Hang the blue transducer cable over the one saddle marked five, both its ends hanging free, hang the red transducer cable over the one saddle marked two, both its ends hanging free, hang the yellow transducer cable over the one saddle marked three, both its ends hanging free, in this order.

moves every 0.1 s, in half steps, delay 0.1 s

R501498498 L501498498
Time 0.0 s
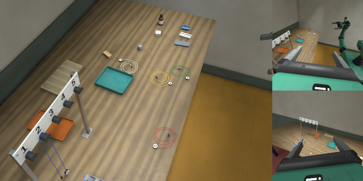C551 R601628394403525508500471596110e697692416 L507615267529531591595499470110e500684185

B505500503
B518500509
R498500499 B533499516
B542499521
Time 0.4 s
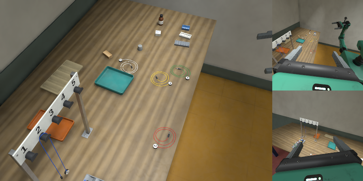C551 R596628395403524506499471596110e692692418 L505614266528531591596499471110e498684185

L492504503 B541500521
B532500516
B516500508
hold
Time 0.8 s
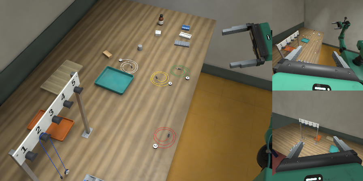C551 R572629401403525501493471596110e669692428 L488615267523531592597498476110e488684184

hold
hold
hold
hold
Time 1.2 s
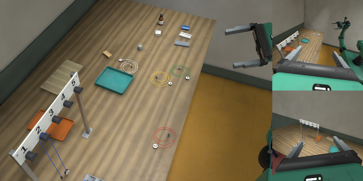C551 R575628400403524501493471595110e668692429 L490614266523531592597499476110e488684184

hold
hold
hold
hold
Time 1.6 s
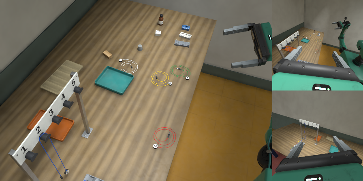C551 R574628400403525501493471595110e668692429 L490615267523531592597499476110e488684184

hold
R493516501
R485536504500500500492
R472560511
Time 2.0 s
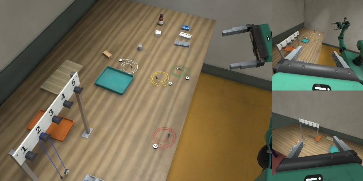C551 R573631400403525501493471595109e667694429 L490615266523531592597499476110e488684184

R462578515500500500494
R456592517
R455596516500500500493
R451596514500502500500 L504498497
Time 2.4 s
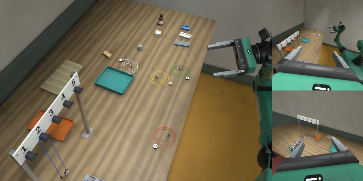C551 R564648404403524500493471596089e652712434 L489615267523531592597499476110e488684184

R447592508500502500493e457596484
R436586498499504497500
R428576488497506496492
R419562475495506496500
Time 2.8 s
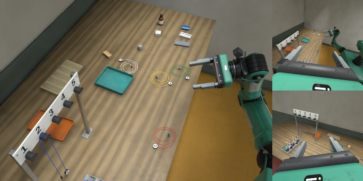C551 R551668405403525502495472596074e642733432 L490615267523531592597499476110e488684184

R413548463494508495493e500458513
R418530458494510495500e487432523
R428518461494510495500e442454519
R430510460492510494494e370504507
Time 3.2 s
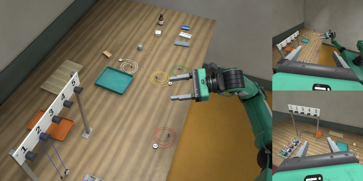C551 R533677398405529507500476597067e641727434 L490615267523531592597499476110e488684184

R420502449491510496500e325516491
R411496440492512494494e319498480
R411490435492512494500
R415488433490512493494
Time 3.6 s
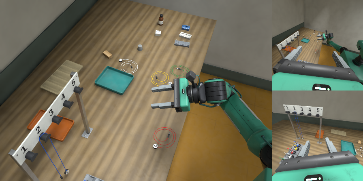C551 R515678387407534513507482598055e609726433 L489615267523531592597499476110e488684184

R415490433490514493500
R412490434490514493494
R411490435490512493500e399452452
R414490434492512494494e426426465
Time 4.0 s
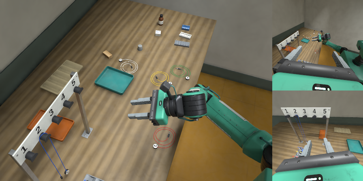C551 R496676372410540519515488598043e578720423 L489615266523531592597499476110e488684184

R416490435492512494500e436416463
R415490437490512493494e434426453
R413490436490512493500e437424446
R413490436490512493494e435440436
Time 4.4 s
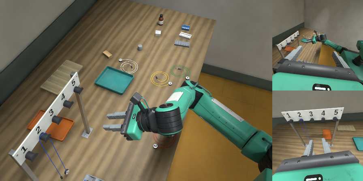C551 R479675360414546524523492597031e562704414 L490615266523531592597499476110e488684184

R413488436490512493500e437444428
R415494437490510493495e446442428
R420490440490510493500
R431490449491510496500
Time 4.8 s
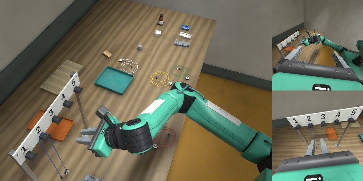C551 R458673344420553530533497594020e549690399 L489615266523531592597499476110e488684184

R449494462493506497500
R468496478495504497500
R487496494
R499498502499500502497
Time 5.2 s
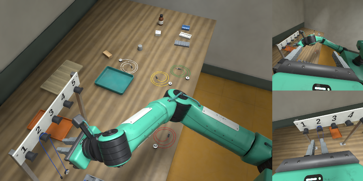C551 R448672337424556531538499593020e541684386 L489615266523531592597499476110e488684184

R503500504499498502497
hold
hold
hold
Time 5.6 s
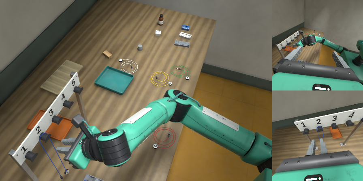C551 R447672337423556531537500593017e541685385 L489615266523531592597499476110e488684184

hold
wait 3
R505496503
hold
R505496503
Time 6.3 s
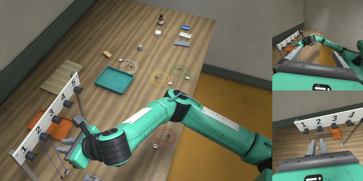C551 R448672337423556531537500593017e541685386 L489615266523531592597499476110e488684184

hold
hold
R490506506
R477518511
R464530516
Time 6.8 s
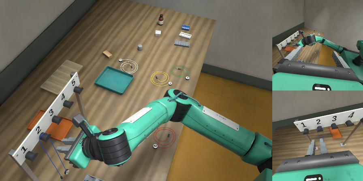C551 R447672337423556531537500593017e541685386 L490615266523531592597499476110e488684184

R457536520
R455538520
R455536520
R457530520
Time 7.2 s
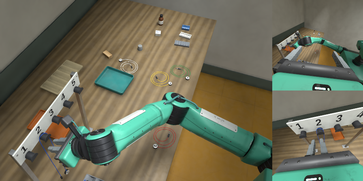C551 R438680341423556531537500593017e540689385 L489615266523531592597499476110e488684184

R463522518
R469514514
R475508510
R488504507
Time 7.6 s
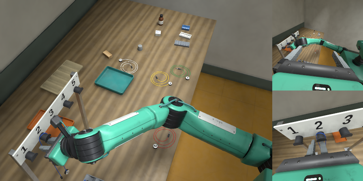C551 R429685345423556531537500593017e538691382 L489615266523531592597499476110e488684184

hold
R500496504500500500483
hold
hold
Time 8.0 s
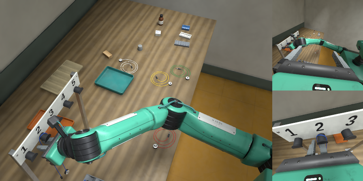C551 R427687346423556531537500593005e538692382 L490615266523531592597499476110e488684184

hold
hold
hold
hold
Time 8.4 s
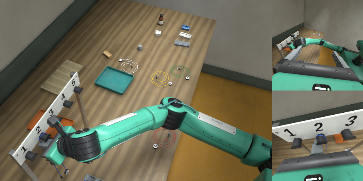C551 R427687346423556531537500593000e538692382 L490615266523531592597499476110e488684184

R505494494
R509494486
R511494481
R513492482
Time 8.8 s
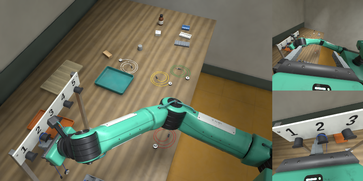C551 R427686344423556531537500593000e538691381 L489615266523531592597499476110e488684184

R512484484
R510474485
R507460490
R506450496497500501500
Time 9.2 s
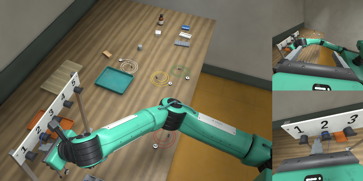C551 R429683340423556531537500593000e537689379 L489615266523531592597499476110e488684184

R508444502488500506500
R509446504479500508500
R514448509471500510500
R520448509467500513500
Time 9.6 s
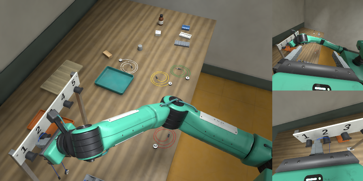C551 R430673340421556526537508593000e537685379 L489615266523531592597499476110e488684184

R523448507466500515500
R522448504464500514500
R521450512464500514500
R521450521466500515500
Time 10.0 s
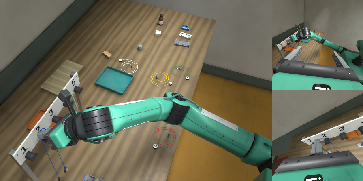C551 R434662341416553512535534587000e540686383 L490615266523531592597499476110e488684184

R522450533472500511500
R521448539480500508500
R526448543489500504500
R529450545
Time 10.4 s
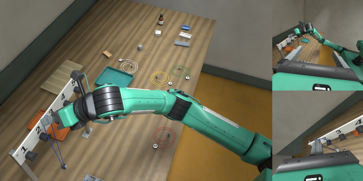C551 R437652347412547502531554578000e542687389 L489615266523531592597499476110e488684184

R536454546
R543462549
R547474554
R549488559
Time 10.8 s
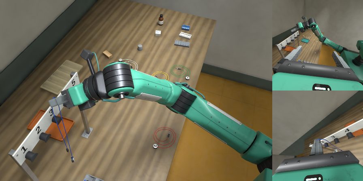C551 R444643356412547501531556577000e547683394 L489615266523531592597499476110e488684184

R549504565e531528546
R550514572e536536550
R544526574e541542553
R540534574e539546548
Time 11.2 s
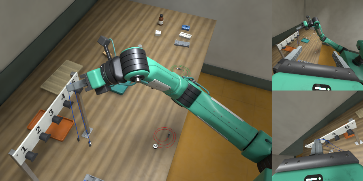C551 R454643370412547501531556577000e554687404 L489615266523531592597499476110e488684184

R533540569500500500500e537544542
R526540561
R520540552
R514540540
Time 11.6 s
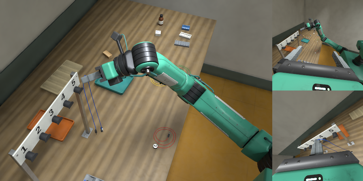C551 R461651385412547501530556577000e563696414 L490615266523531592597499476110e488684184

R509540531
R506540525
R504540524
R503538521
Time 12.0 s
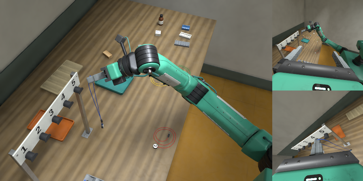C551 R463660392412547501530556577000e568703418 L490615266523531592597499476110e488684184

R505522513
hold
hold
hold
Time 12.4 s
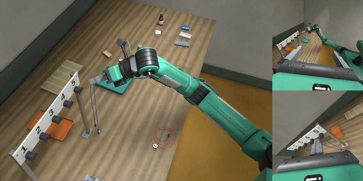C551 R463665395412547501530556577000e571707420 L490615267523531592597499476110e488684184

hold
hold
hold
hold
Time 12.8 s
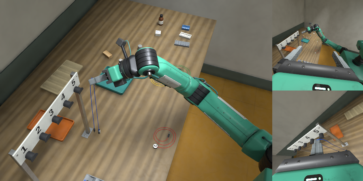C551 R463665395412547501531556577000e571707420 L490615266523531592597499476110e488684184

hold
hold
hold
hold
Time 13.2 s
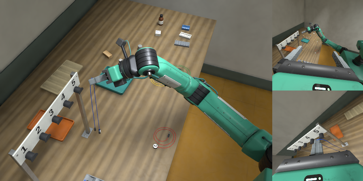C551 R463665395412547501531556577000e571707420 L490615266523531592597499476110e488684184

hold
hold
hold
hold
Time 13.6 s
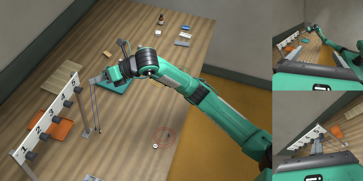C551 R463665395412547501531556577000e571707420 L490615266523531592597499476110e488684184

hold
hold
hold
hold
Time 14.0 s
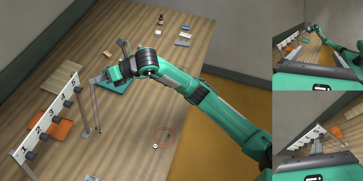C551 R463665395412547501531556577000e571707420 L490615266523531592597499476110e488684184

hold
hold
hold
hold
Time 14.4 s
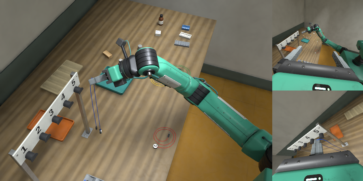C551 R463665395412547501531556577000e571707420 L490615266523531592597499476110e488684184

hold
hold
hold
hold
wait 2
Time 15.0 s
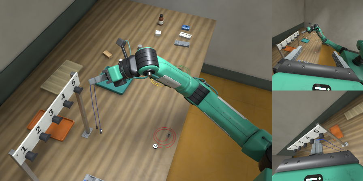C551 R463665395412547501531556577000e571707420 L490615266523531592597499476110e488684184

hold
hold
hold
hold
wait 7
